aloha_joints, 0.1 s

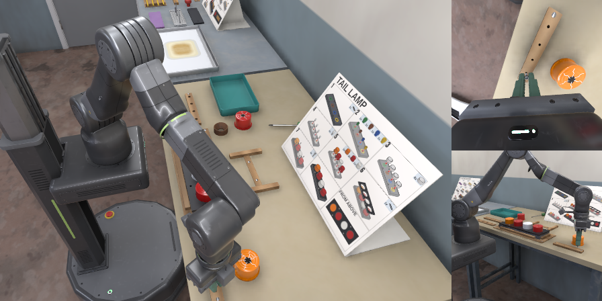R joints 62 52 63 0 65 0, 296 -571 46, 1 0 -100, 88 48 1, 8. Torso joints 446. Base. Camera 236 -891 760, 18 70 -69, 97 -25 0
[1.074, 0.908, 1.105, 0.007, 1.127, -0.004, 0.07, 0.446, 0.000, 0.000, 0.000]

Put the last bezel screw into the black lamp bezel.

[1.066, 0.848, 1.115, 0.007, 1.179, -0.134, 0.00, 0.446, 0.000, 0.000, 0.000]
